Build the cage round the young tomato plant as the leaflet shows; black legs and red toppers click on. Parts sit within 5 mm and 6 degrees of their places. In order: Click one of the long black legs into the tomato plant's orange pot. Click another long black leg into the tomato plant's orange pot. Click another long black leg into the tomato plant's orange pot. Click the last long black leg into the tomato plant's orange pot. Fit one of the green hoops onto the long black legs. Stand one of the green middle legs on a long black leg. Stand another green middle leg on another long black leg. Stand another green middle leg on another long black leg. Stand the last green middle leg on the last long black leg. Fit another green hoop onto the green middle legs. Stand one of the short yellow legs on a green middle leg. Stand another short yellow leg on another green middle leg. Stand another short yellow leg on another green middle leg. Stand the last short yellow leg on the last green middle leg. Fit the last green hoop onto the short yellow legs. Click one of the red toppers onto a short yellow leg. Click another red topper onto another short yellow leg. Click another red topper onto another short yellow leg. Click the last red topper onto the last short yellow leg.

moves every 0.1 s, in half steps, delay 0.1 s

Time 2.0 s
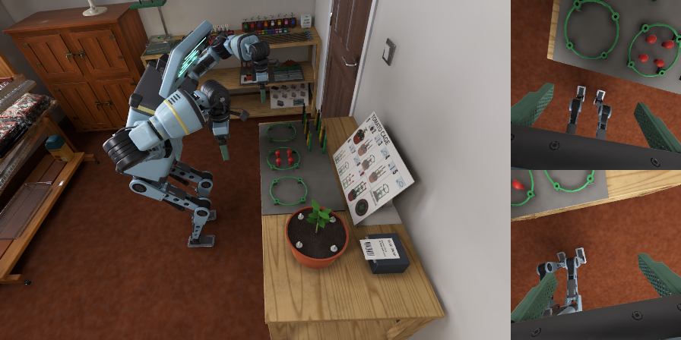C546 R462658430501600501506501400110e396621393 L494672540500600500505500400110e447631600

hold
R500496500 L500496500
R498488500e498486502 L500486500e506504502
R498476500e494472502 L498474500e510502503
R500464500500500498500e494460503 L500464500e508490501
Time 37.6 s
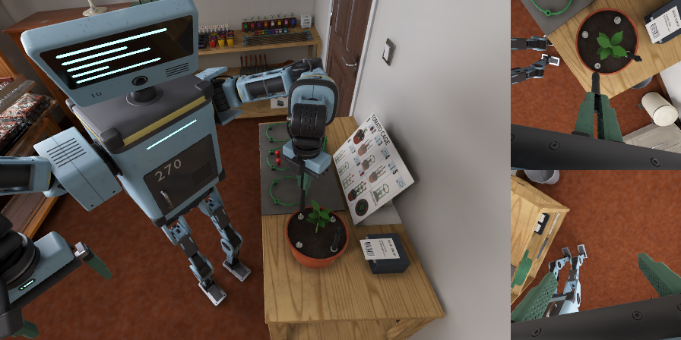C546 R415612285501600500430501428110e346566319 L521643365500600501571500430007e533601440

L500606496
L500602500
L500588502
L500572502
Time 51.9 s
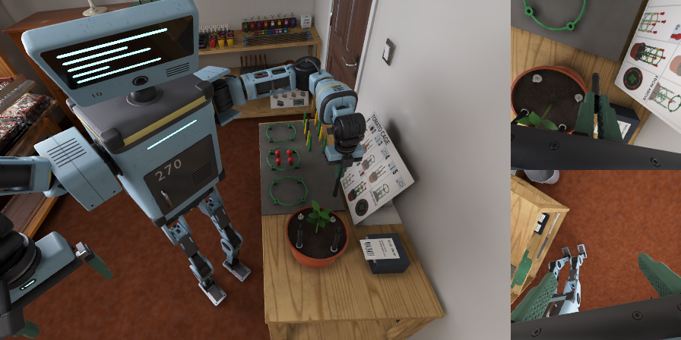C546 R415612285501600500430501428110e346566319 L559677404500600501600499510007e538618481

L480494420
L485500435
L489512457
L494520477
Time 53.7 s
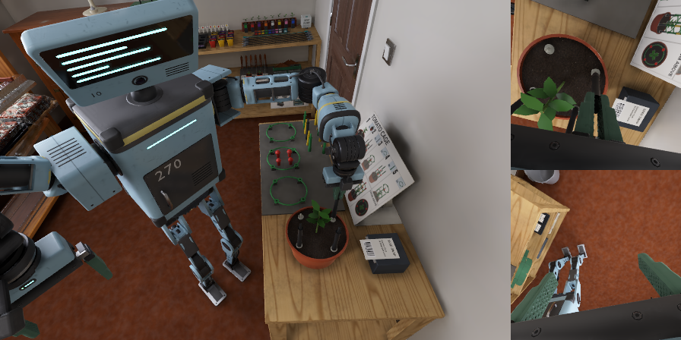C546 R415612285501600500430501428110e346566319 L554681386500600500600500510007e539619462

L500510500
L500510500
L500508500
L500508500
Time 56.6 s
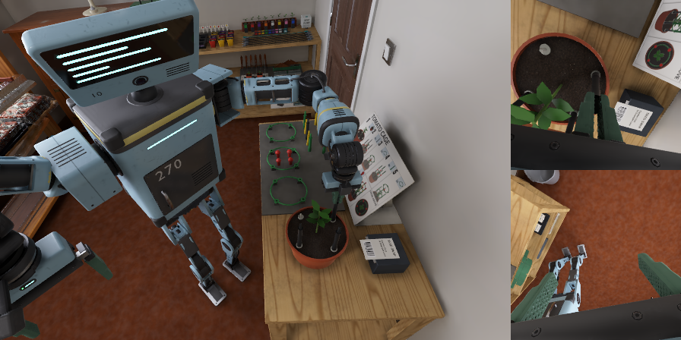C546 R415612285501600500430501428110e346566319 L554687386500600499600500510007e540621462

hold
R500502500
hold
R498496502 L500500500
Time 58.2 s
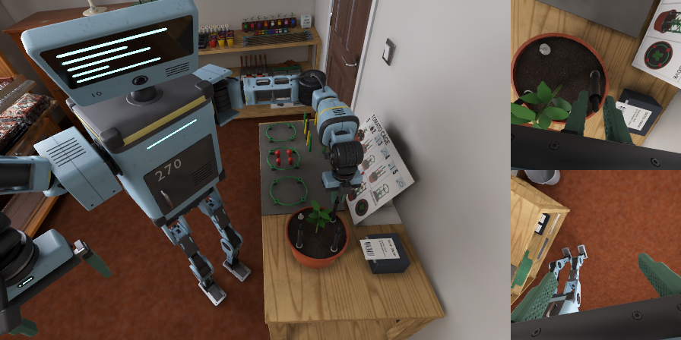C546 R415611286502600500430501428110e346565319 L554686386501600500600499510022e540621462

hold
L500496500
L500480500
L500458502
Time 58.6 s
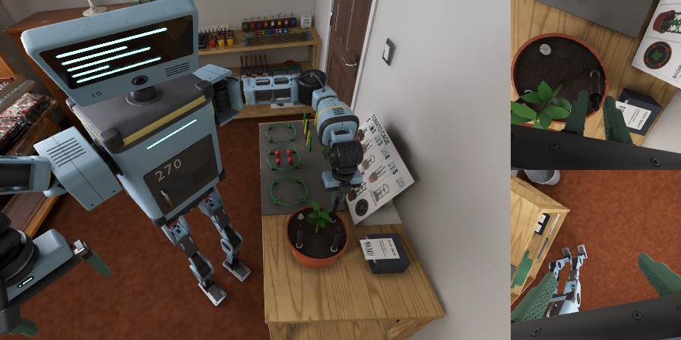C546 R415611286502600500430501428110e346565319 L554685386501600500600499510022e540621462

L499432510
L498414522
L498424552500504502500
L497448584500506502504
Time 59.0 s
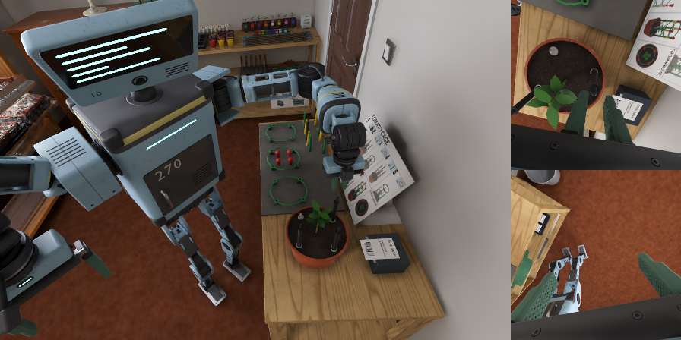C546 R415611286502600500430501428110e346565319 L554668392501600500600499509022e539615468

L498476604502508500500
L497496610502510500500
L495514610500510502500
L495522606500510502500
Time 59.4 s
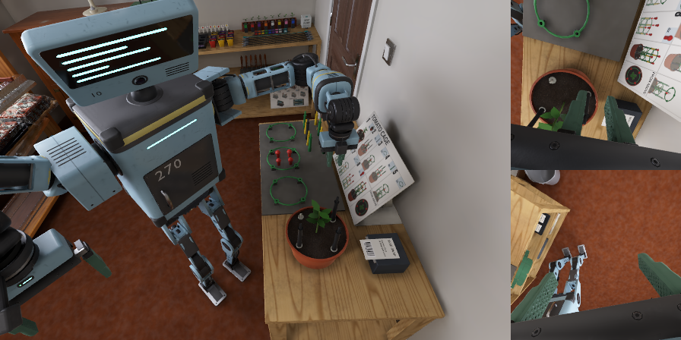C546 R415611286502600500431501428110e346565319 L554666412501600500600499503026e537615485

L495526606502510500500
L495526608502512500500
L495526608500512502500
L497526606500512500500
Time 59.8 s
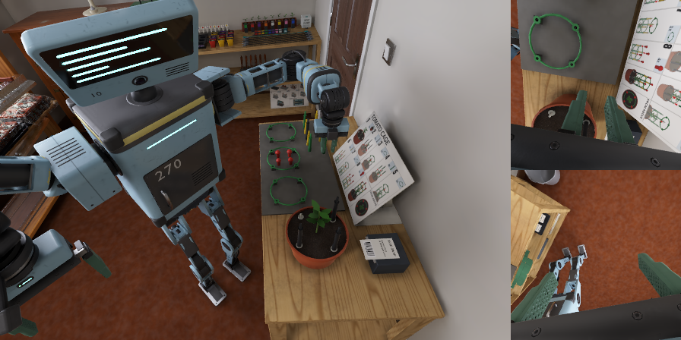C546 R415611286502600500430501428110e346565319 L553672436501600500600499494026e529620506

L497526606500512500500
L495526606502512500500
L495526608502514500500e430522569
L495526608500514502500
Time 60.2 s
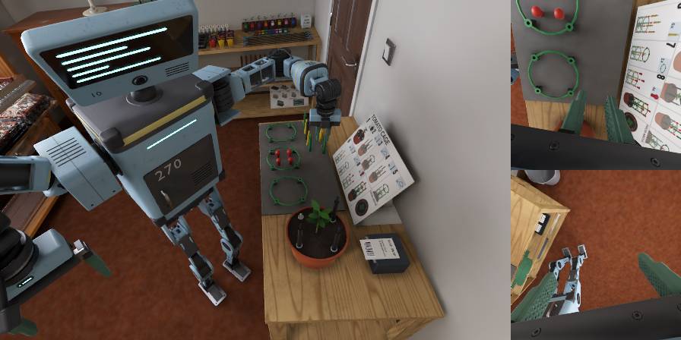C546 R415611286502600500430501428110e346565319 L553677459501600501599499485026e515624524

L495526606500512502500
L497528606502512500500
L497526606502512500500e430516540
L495526608500512500500
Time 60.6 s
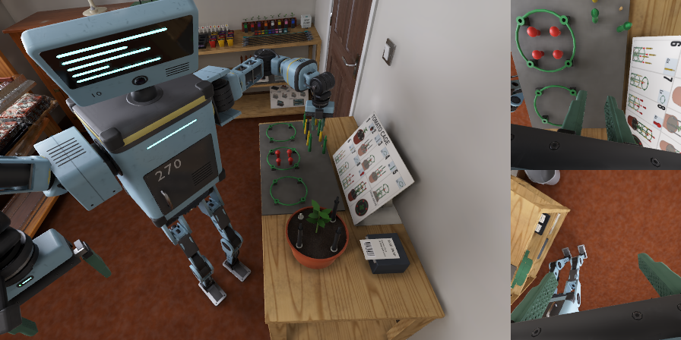C546 R415611286502600500430501428110e346565319 L553683483500600501597500475026e500628536

L495526608500512500500
L497528608502512500500
L497526606500510500500e446508518
L497526606500510500500e453510514
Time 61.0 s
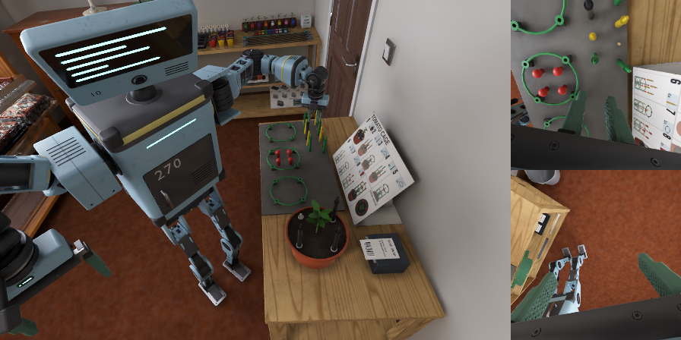C546 R415611286502600499430501428110e346565319 L552689507500600501594500467026e486630543

L496526604500510500500e459508511
L496528598502508500500e469504508
L497532584502506500500e482504505
L499532564500506498500e488506503
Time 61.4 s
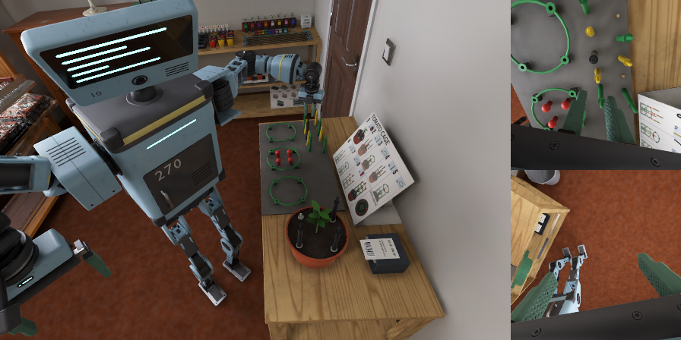C546 R415611286502600500430501428110e346565319 L552695529500600501592500461026e477632546

L499532542e494506502
L500528522e500506498
L501516508502500500500
L500506502
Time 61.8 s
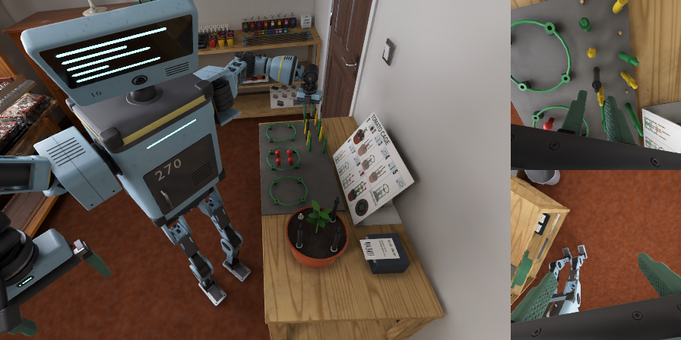C546 R415611286501600500430501428110e346565319 L552702537500600501591500459026e476633546

hold
hold
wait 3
L500502500
hold
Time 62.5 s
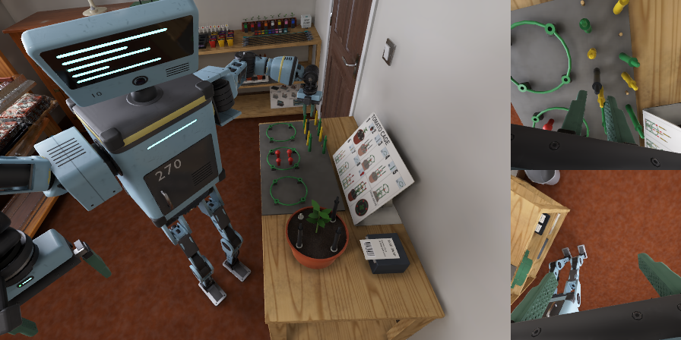C546 R415611286502600500430501428110e346566319 L552702537500600501591500459026e476633546

hold
hold
L502514500
L502530500
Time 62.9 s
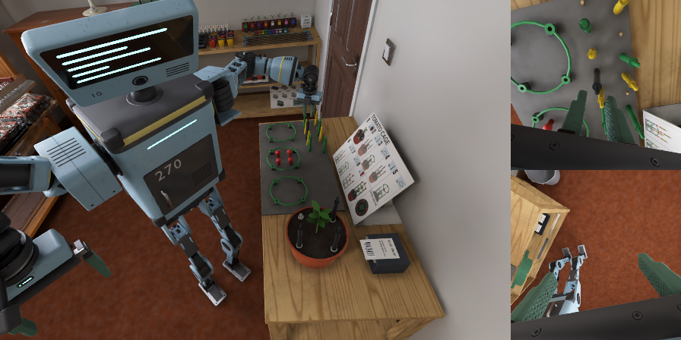C546 R415611286502600499430501428110e346566319 L552702537500600501591500459026e476633546

L502538500
L502538500
L502534500e506512497
L500526498e504512498
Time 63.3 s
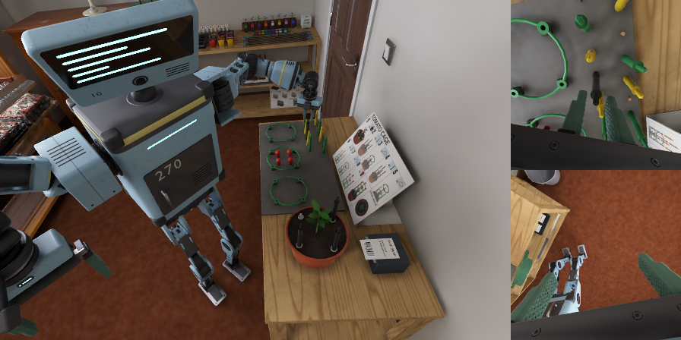C546 R415611286502600499430501428110e346566319 L552711537500600501591500459026e478635545

L500516500
L500508500
hold
hold
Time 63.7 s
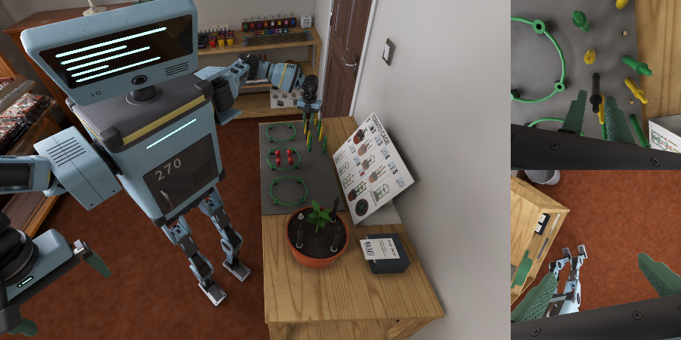C546 R415611286502600500430501428110e346565319 L552714537500600501591500459026e479636545

L500500500500500500474
hold
hold
hold
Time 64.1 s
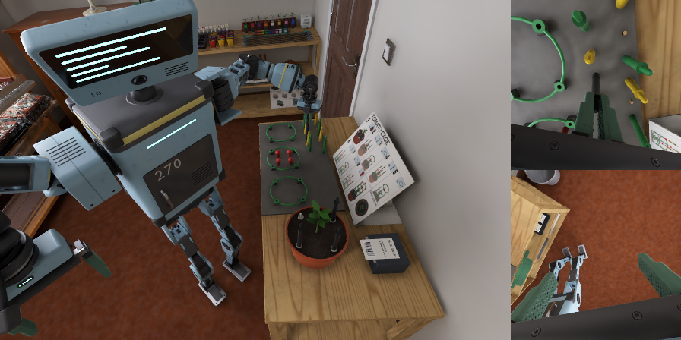C546 R415611286502600499430501428110e346565319 L552714537500600501591500459007e479636545

L500496500
L500478500
L500454500
L500428500e486486505
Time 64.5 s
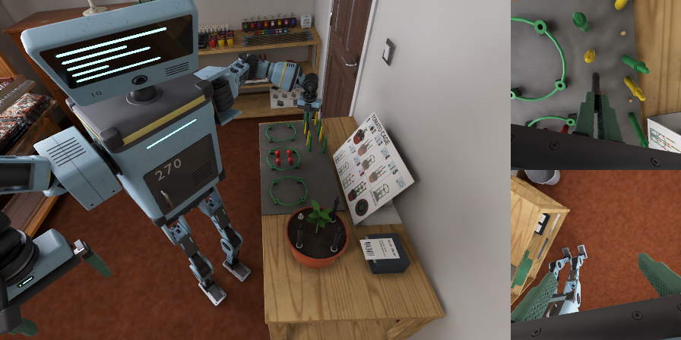C546 R415611286502600499430501428110e346565319 L553710537500600501591500459007e478635545

L500408498e486486505
L499398492e488482505
L496396480e494478503
L493402459e500480502
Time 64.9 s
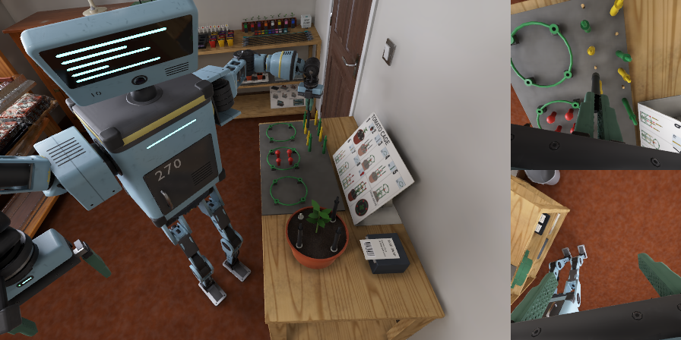C546 R415611286502600499430501428110e346565319 L552690535501600501591500459007e475632546

L491416439e506486498
L489438419e508492499
L486464405e518494495
L485484394e525498494
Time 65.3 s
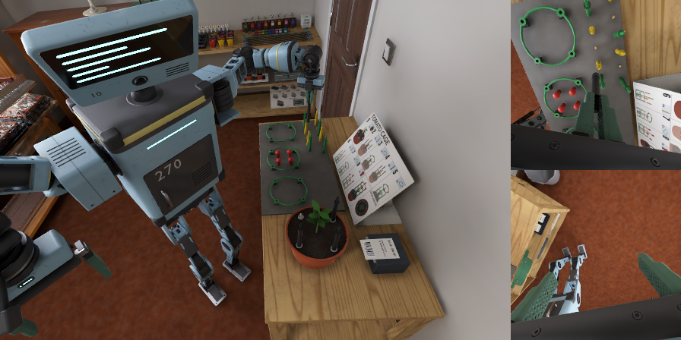C546 R415611286501600500430501428110e346566319 L549674521501600501591500459007e476628546

L483496392e531500492
L483500392e539498489
L483500392e545496486
L483502392e554496480
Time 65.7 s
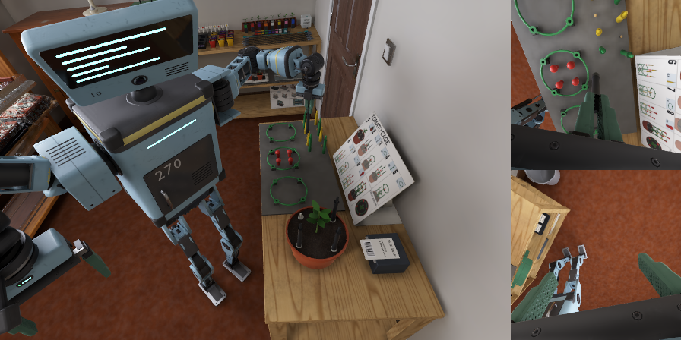C546 R415611286502600499431501428110e345565319 L545673498500600502591500459007e483628544

L483500392e560494475
L483498392e567494469
L483500392
L483500392
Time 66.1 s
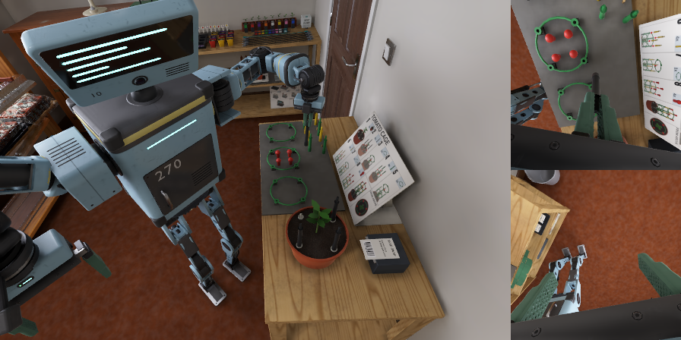C546 R415611286502600499430501428110e345565319 L540673471500600501591500459007e500626536

L483502392
L483500392
L483498394
L483500394
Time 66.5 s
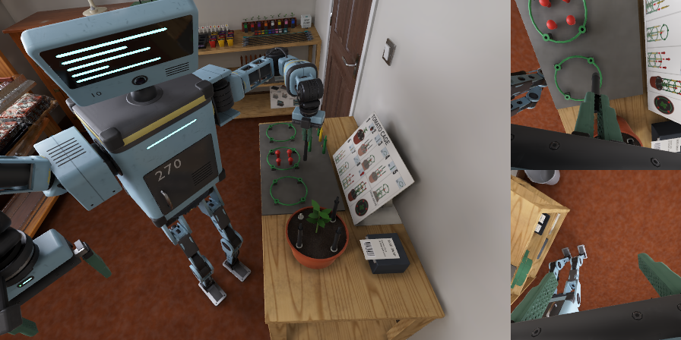C546 R415611286501600499430501428110e346565319 L536673450500600501591500459007e513624526

L485500392
L485500392
L483500392e558486400
L483500392
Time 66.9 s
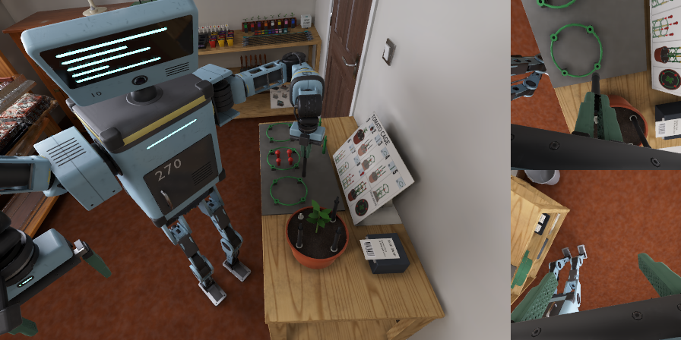C546 R415611286502600499430501428110e346565319 L532673427500600501591501459007e529622507

L483498392
L482502396
L484506404
L487510419
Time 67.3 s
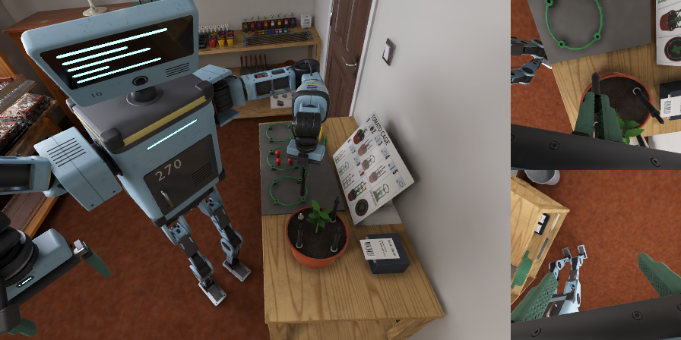C546 R415611286502600499430501428110e346566319 L528673404500600501591501459007e538620483

L491516433
L495522457
L498522478
L499514492
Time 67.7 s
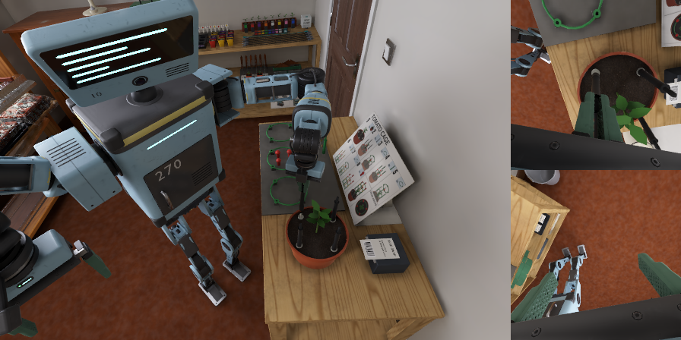C546 R415611286502600499431501428110e346566319 L526677391500600501591501459007e540621468

hold
hold
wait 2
L500502500
L500502502
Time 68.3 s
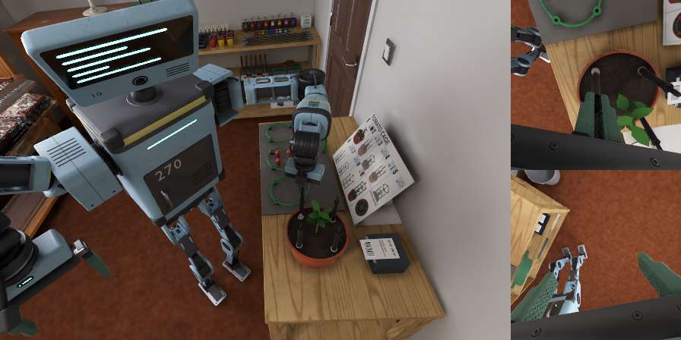C546 R415611286502600499430501428110e346566319 L526678391500600501591500459007e540622467

hold
L500500500
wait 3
L500504500
L500510498e498496500
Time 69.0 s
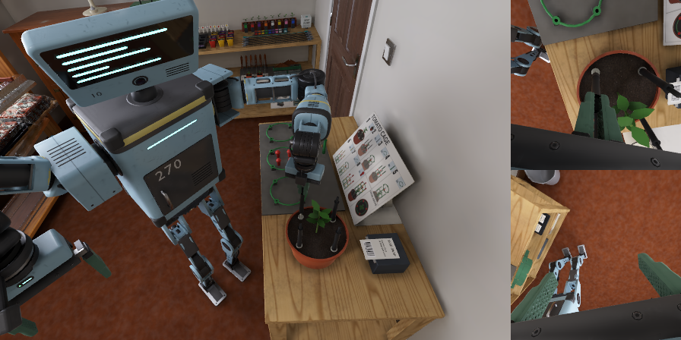C546 R415611286502600500430501428110e346566319 L526679391500600501591500459007e540622467

L500512498
L500510498
L498514502500500500500
L500508500
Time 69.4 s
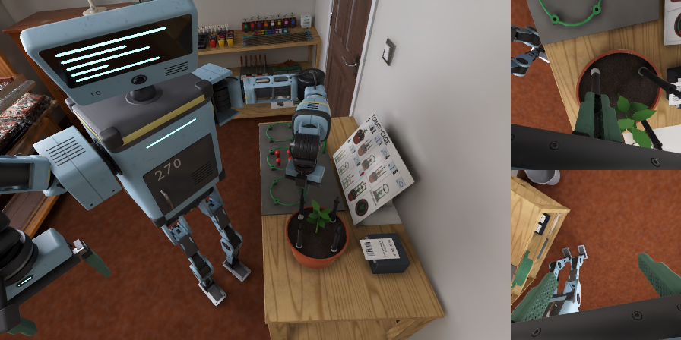C546 R415611286502600500431501428110e346565319 L525681391500600501591500459007e539622467

L500508500
L500510500
L500510500
L500508500
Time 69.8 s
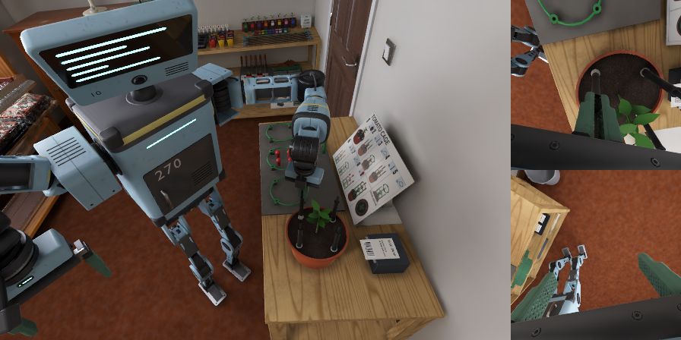C546 R415611286502600499430501428110e346565319 L525683391500600500591500459007e540623467

L500508500
L500508500
L500508500
L500508500
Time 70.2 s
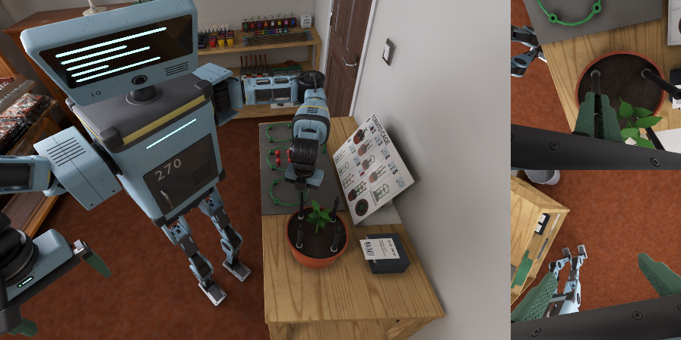C546 R415611286502600499430501428110e346565319 L525685391500600500591500459007e540624467

L500510500
L500510500
L500510500
L500512500
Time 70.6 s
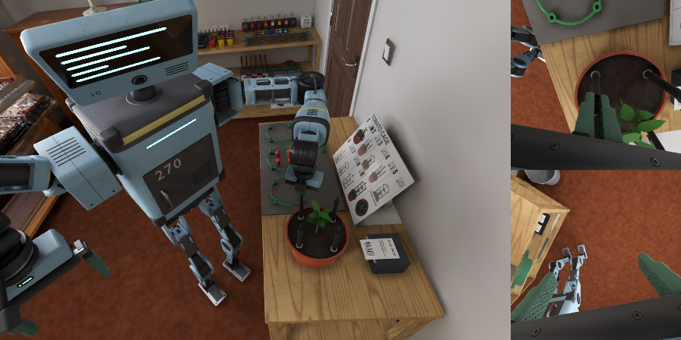C546 R415611286502600499430501428110e346565319 L525687391500600500591500459007e539625466

L500516500
L502522500
L502524500
L502528500
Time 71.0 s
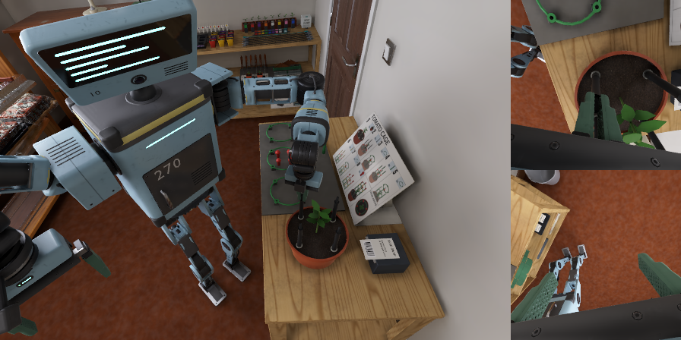C546 R415611286502600499431501428110e346565319 L525687391500600500591500459007e539625466

L502502498
R504500498 L502494500500500500500
hold
L502494498
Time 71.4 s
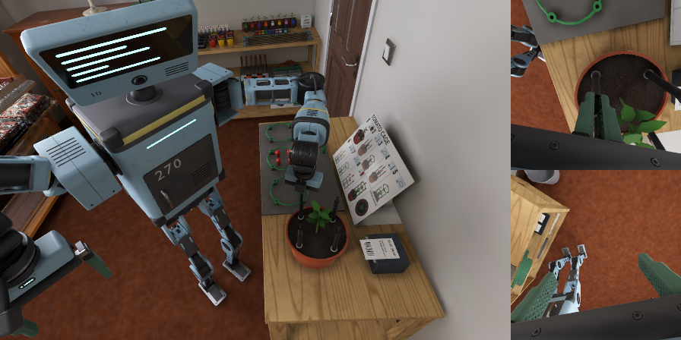C546 R415611286501600500430501428110e346565319 L525687391500600500591500459007e540625467

hold
hold
L502490498
L502488498
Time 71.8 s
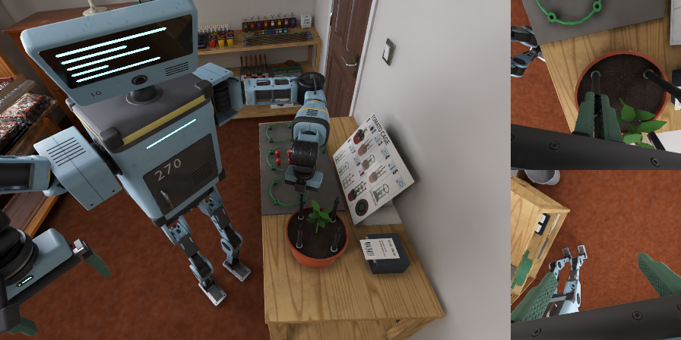C546 R415611286502600499430501428110e345565319 L525687391500600500591500459007e540625467

L502486498
hold
hold
hold
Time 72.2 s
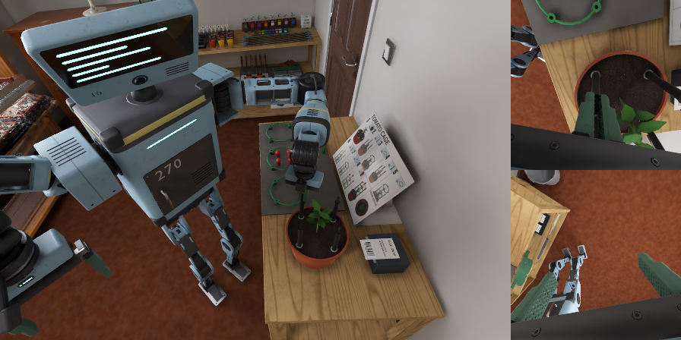C546 R415611286502600499430501428110e345565319 L526687391500600500591500459007e540625467

R496494502 L498500500500500500500
hold
hold
R502504498500500500500
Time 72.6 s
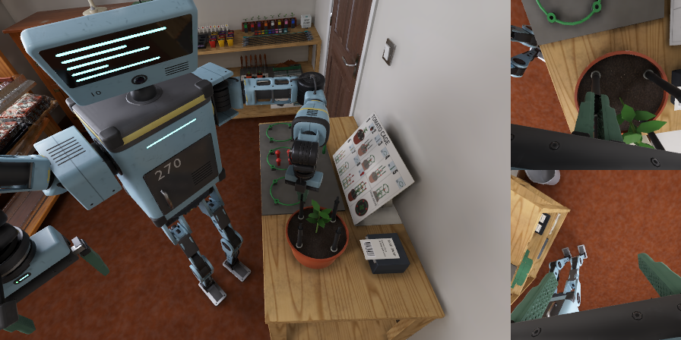C546 R415610286502600499431501428110e345565320 L525687391500600500591500459007e539625467

hold
R496492502498500498500 L500500500
hold
hold
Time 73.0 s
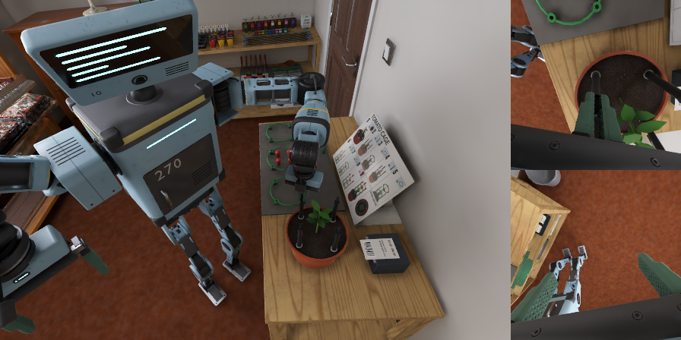C546 R414608287503600498431501428110e344565320 L525687391500600500591500459007e539625467

hold
R498492502498500498500
hold
R498496502500500500500
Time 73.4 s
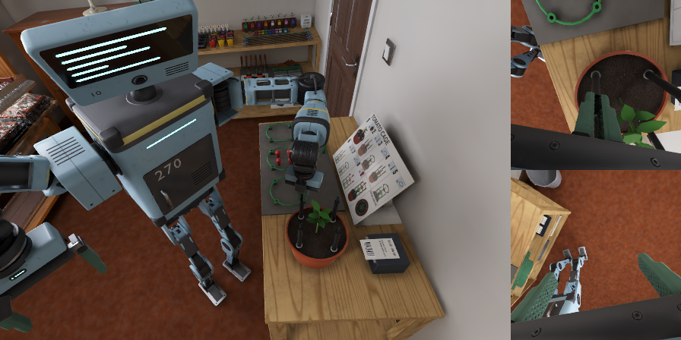C546 R414608287504600497431501428110e343565321 L525687391500600500591500459007e539625467

hold
L500500498500500500515
L500496498
L500490498
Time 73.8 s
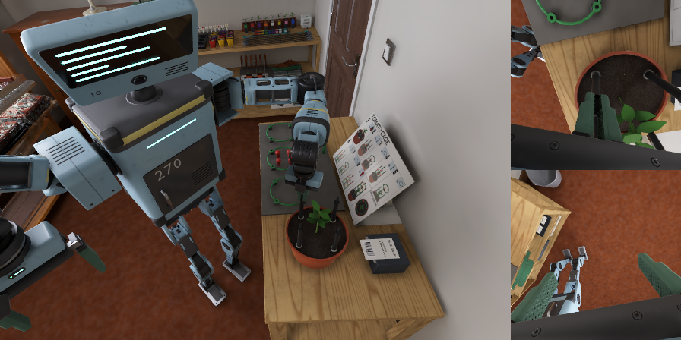C546 R414608287503600498430501428110e344565321 L526687391500600500591500459021e539625467

L500492502
L500496502
hold
L500498500
L500482500
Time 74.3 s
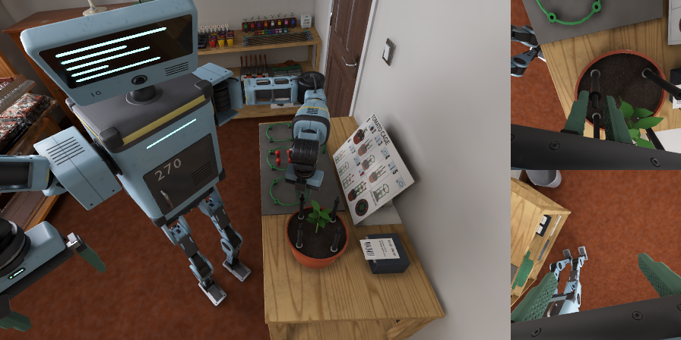C546 R414608287503600498430501428110e344565321 L526685391500600500591500459022e539625467

L500460502
L499434508500498498500
L503414516500496498500
L510432547500492500500
